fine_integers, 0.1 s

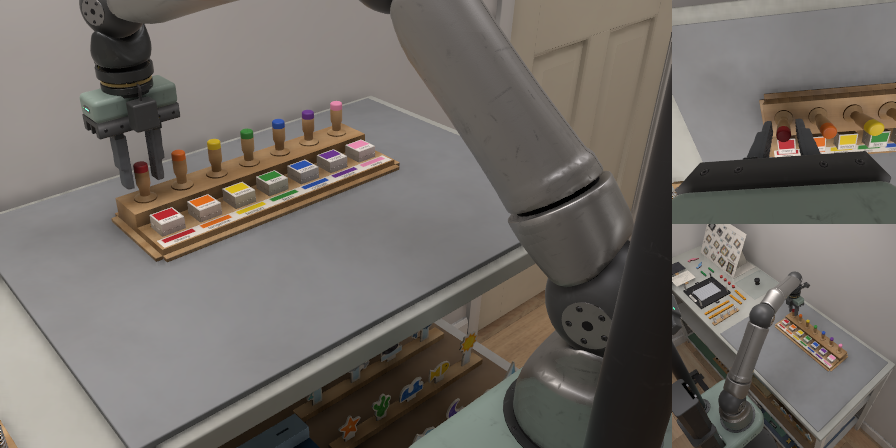R 604 212 939, 0 0 -100, 0 -100 0, 32. Camera -229 556 1371, 67 -54 -51, -64 -77 -1
60383,21164,93946,-31404,40,27,3244

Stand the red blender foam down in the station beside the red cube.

60380,21165,94250,-31406,48,7,3244
